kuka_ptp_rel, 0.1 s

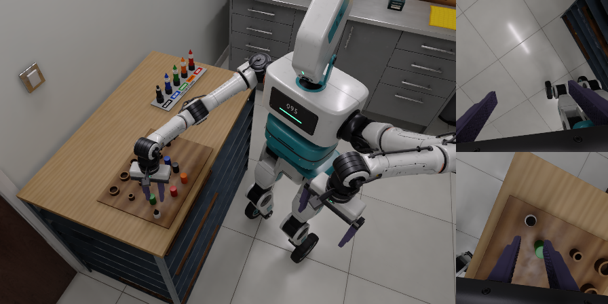R joints 69 13 -40 54 -136 105 160, 631 -189 82, 8 3 -100, 68 -73 3, 41. L joints -17 130 35 103 130 -93 32, 388 327 308, 0 0 -100, 0 -100 0, 128. Torso joints 382. Base. Camera 865 448 1129, -43 -46 -78, -74 67 1

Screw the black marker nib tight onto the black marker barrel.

R: PTP_REL {A1 2.28, A2 -2.64, A3 -0.49, A4 -6.20, A5 -0.13, A6 -2.00, A7 -1.74}
